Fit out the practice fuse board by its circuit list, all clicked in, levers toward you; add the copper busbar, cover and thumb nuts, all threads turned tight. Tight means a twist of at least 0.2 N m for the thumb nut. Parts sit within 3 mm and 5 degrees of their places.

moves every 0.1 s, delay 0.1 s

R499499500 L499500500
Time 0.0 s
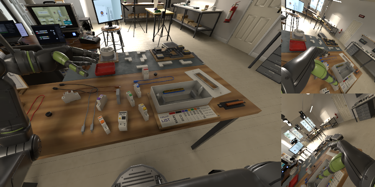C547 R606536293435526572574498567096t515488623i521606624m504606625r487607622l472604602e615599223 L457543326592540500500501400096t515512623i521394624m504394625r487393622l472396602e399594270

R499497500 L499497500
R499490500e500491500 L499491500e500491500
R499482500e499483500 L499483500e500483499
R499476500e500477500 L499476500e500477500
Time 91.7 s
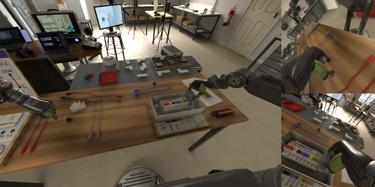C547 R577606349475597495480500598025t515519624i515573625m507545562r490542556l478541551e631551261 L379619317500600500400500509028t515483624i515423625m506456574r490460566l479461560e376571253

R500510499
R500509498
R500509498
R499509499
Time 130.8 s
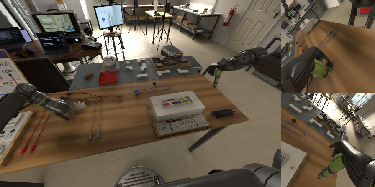C547 R607595369500600500487500599072t515488623i515606624m506544575r490540566l479539560e627543271 L394627323500600501400500508010t515471624i516437625m506455562r490457556l478459551e379577255

L510442500500494500500e493480499
L523448502500489500500e494484497
L541465504500481500500e495493493
L555484506500474500500e496500491
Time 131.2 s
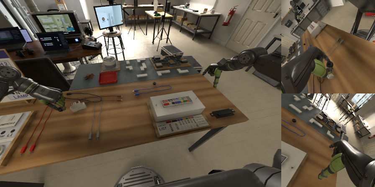C547 R607594369500600500487500599072t515488623i515606624m506544575r490540566l479539560e627544271 L399604323500600501400500499010t515471624i516437625m506455562r490457556l478459551e376570254

L562495506500471499500
L564498506500470499500
L563500506500470499500
L563500507501470499500
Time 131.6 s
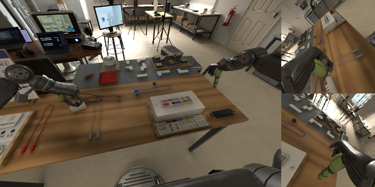C547 R607595369500600500487500599072t515488623i515606624m506544575r490540566l479539560e627543271 L423600326499600500408499460010t515471624i516437625m506455562r490457556l478459551e375570251

L564499507501469499500
L564499506501469499500
L563499506501470499500
L563499506500470499500
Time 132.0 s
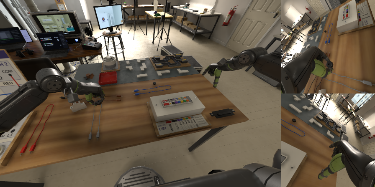C547 R607595370500600500487500599072t515488623i515606624m506544575r490540566l479539560e627543271 L451600329499600500435499424010t515471624i516437625m506455562r490457556l478459551e381574262

L563498507500469499500t503478493
L562498507501469499500
L562498506501469499500
L562498505500470499500e576493541
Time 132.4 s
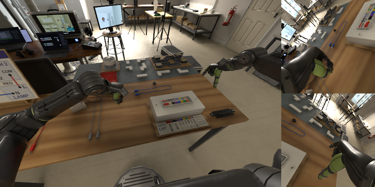C547 R607595369500600500487500599072t515488623i515606624m506544575r490540566l479539560e627543271 L478600332500600500474500404010t515471624i516437625m506455562r490457556l478459551e403578283

L562498505500470500500e575476536
L561498506501470500500e575462530
L556499505501473500500e570460520
L547500504501477499500e562465510
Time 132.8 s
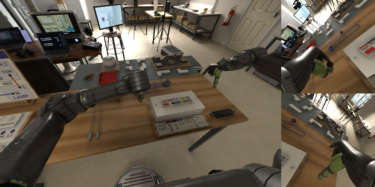C547 R606595369500600500487500599072t515488623i515606624m506544575r490540566l479539560e626543271 L504599335500600500518500402010t516471624i516437625m506455562r490457556l478459551e434569298

L533502502500484499500e546475503
L520504501500490499500e531485500
L508503500500495499500
hold
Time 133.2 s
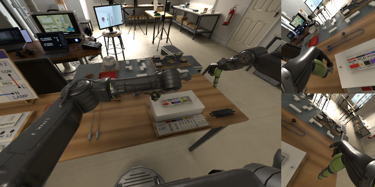C547 R606594369500600500487500599072t515488623i515606624m506544575r490540566l479539560e626543271 L519600336500600500542500409010t516471624i516437625m506455562r490457556l478459551e453558301

hold
hold
L503503498
L506508498e508498499
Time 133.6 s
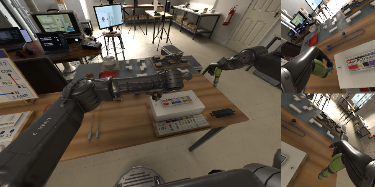C547 R606594369500600500487500599072t515488623i515606624m506544575r490540566l479539560e626543271 L520600337501600500544500410010t516471624i516437625m506455562r490457556l478459551e454557301

L508514497e511495499
L507516497e509501498
L504515497e507507498
L502511498e506504499
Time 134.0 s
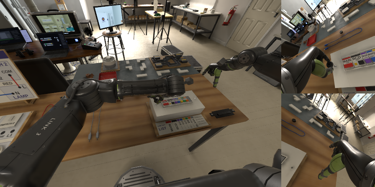C547 R606595369500600500487500599072t515488623i515606624m506544575r490540566l479539560e626543271 L523607336500600500543500410010t516471624i516437625m506455562r490457556l478459551e457558300

L500507499e503505499
L499504499e502505499
L499503499e502503499
L499504499e502502499
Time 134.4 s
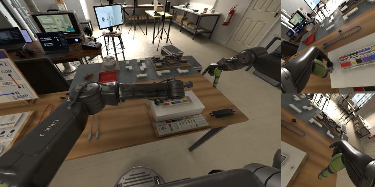C547 R606594369500600500487500599072t515488623i515606624m506544575r490540566l479539560e626543271 L524611336501600500543499410010t516471624i516437625m506455562r490457556l478459551e458560300

hold
hold
hold
R487499504500497500500t500511501i499483501 L499502499501510500500t503476491i504523491
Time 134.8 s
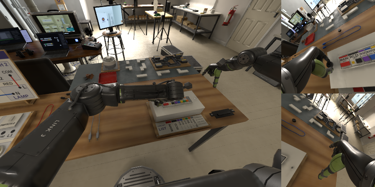C547 R606595369500600500487500599072t515488623i515606624m506544575r490540566l479539560e626543271 L524612336501600500543500410010t516471624i516437625m506455562r490457556l478459551e458561300

R473501511500495500500 L499503499501522501500t503475491
R457502518500492500500t500514501i500486501 L498503499500536501500e471503503
R448502522500491500500t500512500i500487500 L498503499499545500500i502524491e460508501
R443503524500490500500t500513500i500488500 L498501499499550500500
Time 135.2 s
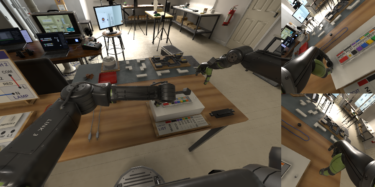C547 R593596375500600500479500598049t515501624i515588625m506544575r490540566l479539560e622541278 L524613336499600500507500400010t515470624i517437625m506455562r490457556l478459551e450560301

R442502525500489501500t500512500i500495500e470492539 L499499498500551500500
R445504523500489501500t500501500i500499500e468495537 L500499498501549499500
R448503522501490500500t500506500i501492500m500500499r500500499l500500499 L500498498500547499500
R451502520501491500500t500503500i500497500r499500500l500501500 L500498498500544500500
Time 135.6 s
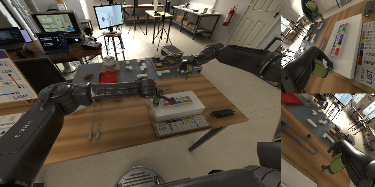C547 R570597386500600499464501593035t515512625i515579625m506544575r490540566l479539560e611538293 L525613336500600500438500421010t516470624i515436625m506455562r490457556l478459551e435561300

R454502519501492500500 L500499498500541500500
R455502518501492501500t500502500 L500499498500539500500
R455502518500492501500 L500499498500539500500
R456502518500492500500l500499500e458509524 L499499498500539500500
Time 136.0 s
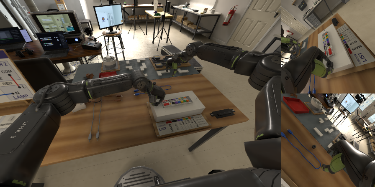C547 R550599395500600500452500588029t515516625i515576625m506544574r490540566l479540560e597540305 L525613336499600500405499469010t516470624i515436625m506455562r490457556l478459551e432562299

R454507519501492500500r501500500e453511523 L499499498500542500500
R453514520501491500500 L499499498500545500500e538502503
R461525516501493500500 L499499498500545500500e546493503
R477537508501496500500 L499499498500541500500t501476491
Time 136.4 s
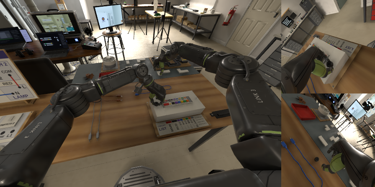C547 R531604404500600499441500581028t515517625i515576625m506544574r490540566l478539560e577545315 L525613336500600500405500531010t517470624i515436625m506455562r490457556l478459551e442565299

R491537502 L499498498501529500500
R498529498 L499498498501514500500
R499516498
R499506497500500500500
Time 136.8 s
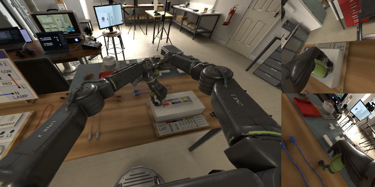C547 R527618406500600500439500580028t515517625i515576625m506544574r491540566l479539560e567556317 L525613336500600500421500562010t517470624i515436625m506455562r490457556l478459551e456562299

hold
hold
hold
hold
R499497497 L498498498t500476492i505525490
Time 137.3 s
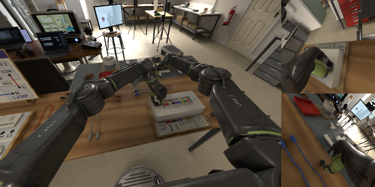C547 R527620406499600500439500580028t515517625i515576625m506544574r491540566l479539560e567557317 L525613336500600500421500562010t516470624i515436625m506455562r490457556l478459551e456562299

R499496497 L497498498
hold
Lt508478492
Lt512478492i493523489
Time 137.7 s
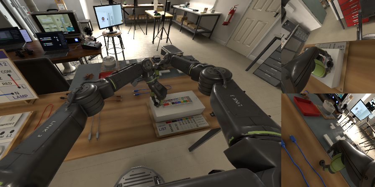C547 R526619405499600500439500580028t515517625i515576625m506544574r491540566l479539560e567557317 L525613336500600500421500561005t508467623i527440625m506455562r490457556l478459551e456562299

Lt514478492i493523489
R502502498t500505500i500495500 Lt515478492i493524489
R506510499501500499500 Lt516477491i498524489
R508520500t500505500i500495500 Lt509476491i503524491
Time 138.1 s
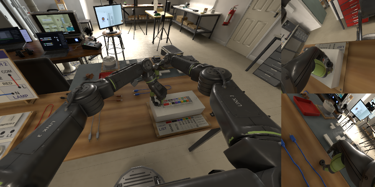C547 R528620406500600500439500580025t515519625i515574625m506544574r491540566l479539560e567557317 L525613336501600501421500562009t515470624i518436626m506455562r490457556l478459551e456562299

R506526499t500505500i500495500 Lt508476491i499526489
R503524498t500504500i500495500
R500517497t500505500i500495500 Li503524490
R499510497t500505500i500494500
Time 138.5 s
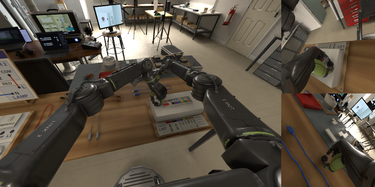C547 R530631406500600500439500579017t515524625i515568626m506544574r491540566l479539560e563564317 L525613336501600501421500561009t518470624i518436626m506455562r490457556l478459551e455562299

Rt500505500i500494500
Rt500505500i501494500 Lt504477491i501526489
Rt500505499i501495499
Rt501514496i502487496m500500498r500500498l501501498 Li504525490
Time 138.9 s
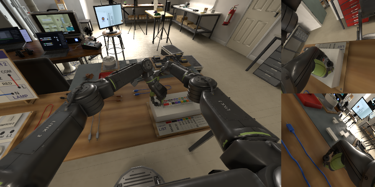C547 R530633407500600500439500579012t515527625i515564626m506544574r491540566l479539560e560567316 L525613336501600501421500561009t519470624i515436625m506455562r490457556l478459551e456562299

Rt502522492i503479491m500500497r500500497
Rt502523492i503478491m500500497l501500497
Rt502524492i504477491m500500497r500500497l500500497
Rm500500497r500500497 Lt502478492
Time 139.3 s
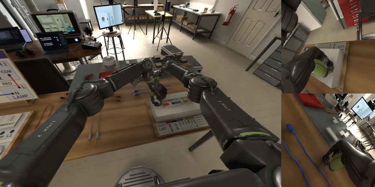C547 R530633407500600500439500579010t515529624i515563625m507544571r491540563l479539557e560567316 L525613336500600500421500562009t519469624i515436625m506455562r490457556l478459551e456562299

Rm500500497l500500498
Rm500500497r499500497l500501498
hold
Rm500500497r500501497l500501498 Lt501478492
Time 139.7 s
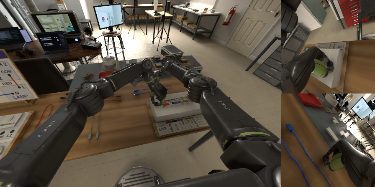C547 R530633407500600500439500579010t515529624i515563625m507544567r490540560l479540554e560567316 L525613336500600500421500561009t519469624i515436625m506455562r490457556l478459551e456562299

R499497494
Rm500500497r500501498l500501498
hold
hold
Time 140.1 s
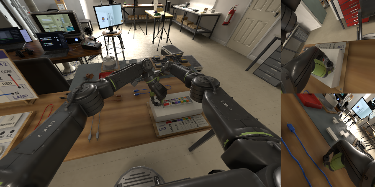C547 R530633406500600500439500579010t515529624i515563625m507544564r490541557l478541552e562566316 L525613336500600500421500561009t518470624i515436625m506455562r490457556l478459551e456562299

R499485496m500501499r500501499 Lt500478492i505526490
R499470496
R499453497e514471502
R499444495500498500500r499502499e512467502 Lt507478492i496526488
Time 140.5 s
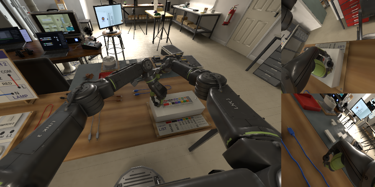C547 R530625406500600500439500580010t515529624i515563625m507545563r490542556l478542551e566562316 L525613336501600500421500561007t512469623i526438626m506455562r490457556l478459551e455562299

R502439490500494500500e517468498 Lt511478492i494525488
R507443483500488500500e521472495 Lt513478492
R515462473500478500500e528485491 Li504524490
R522484464500470500500
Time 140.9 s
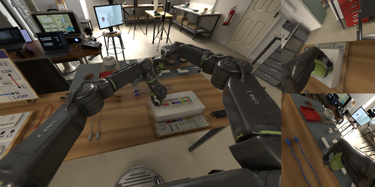C547 R532603403500600501433500574010t515529624i515563625m507545563r490543556l478542551e575548316 L525613336501600500421500562009t516470624i515436625m506455562r490457556l478459551e456562299

R525496460500466500500 Lt504477491i505525490
R524498461500465500500 L497498497
R524499462500464500500 Lt501477492
R524499463499465501500 Lt504477492i499527489
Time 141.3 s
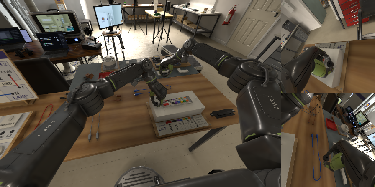C547 R543599386501600501404500529010t515529624i515563625m507545563r490543556l478542551e588548310 L524613336500600501421500561009t516470624i522436626m506455562r490457556l478459551e455562299

R524499465499465500500e504504499
R525500467500465500500e500502501 Lt509477492i500526489
R526500469500465500500e499501501 Lt506477492i505525490
R527500470499465500500e498502501
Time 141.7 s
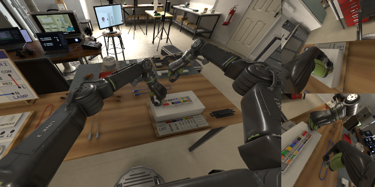C547 R554600372500600502402500478010t515529624i515563625m507545563r490543556l478542551e593550308 L524613336501600501421500561009t517470624i515436626m506455562r490457556l478459551e455562299

R526500471499465500500e497502502
R526500472499465500500e496501502 Lt503478492i501527489
R526499474500465499500e498499502
R527499475500465499500e501499499
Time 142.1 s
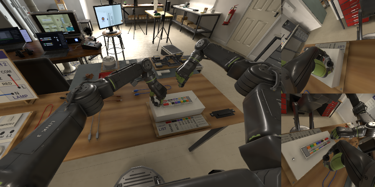C547 R566600361500600501425500433010t515529624i515563625m507545563r490543556l478542551e594550307 L524613336501600501421500561009t515469624i524437626m506455562r490457556l478459551e455562299

R527500476499465500500e501497499 Lt510477492i494527487
R527500478499466500500e502487498 Lt513477492i493527487
R525500481500468499500e503481497 Lt515477491i495527487
R521500485500473499500e503484496 Li500525489
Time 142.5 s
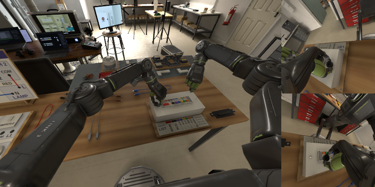C547 R576600353500600501462500408010t515529624i515563625m507545563r490543556l478542551e597546305 L524613336500600500421500562009t514470624i520437626m506455562r490457556l478459551e455562299

R515503489499480500500e501492498 Lt507476491i503523491
R509505492499488500500e501500499
R503503495500494499500 Lt501478492
Rt503525492i504478492
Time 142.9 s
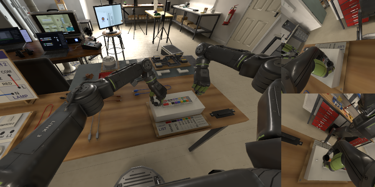C547 R584602348500600500493500400010t515529624i515563625m507545563r490543556l478542551e599542303 L524613336500600501421500562009t522469624i515436626m506455562r490457556l478459551e455562299

Lt501478492i505525490
R499498498
hold
Lt503478492i500527488
